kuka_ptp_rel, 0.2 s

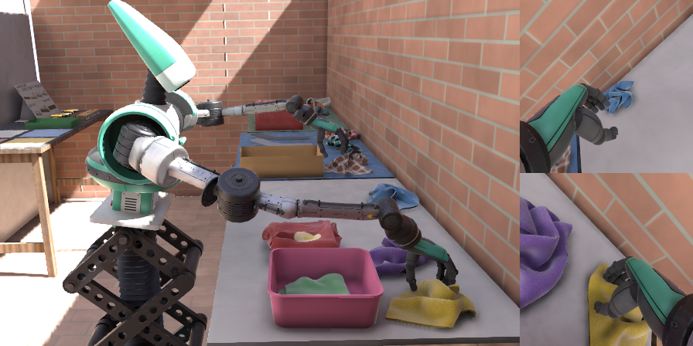R joints 76 32 -57 36 74 -47 -18, 732 -349 24, 5 1 -100, 98 21 5, 50, tips 15 14 124, 21 79 125, 4 79 125, -12 80 122, -28 82 110. L joints 74 71 -59 98 71 -51 17, 611 345 179, 20 -4 -98, -96 18 -20, 45, tips 15 -17 124, 21 -77 125, 4 -77 125, -12 -77 121, -28 -79 110. Torso joints 223. Base. Camera 349 -1437 600, 0 96 -27, 100 0 -2

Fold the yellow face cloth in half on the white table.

R: PTP_REL {A1 0.06, A2 -0.37, A3 0.10, A4 -0.71, A5 0.12, A6 0.14, A7 -0.47}
R: GRIP(50.0)
L: PTP_REL {A1 0.02, A2 -0.08, A3 -0.01, A4 -0.08, A5 -0.01, A6 -0.03, A7 -0.03}
L: GRIP(44.3)
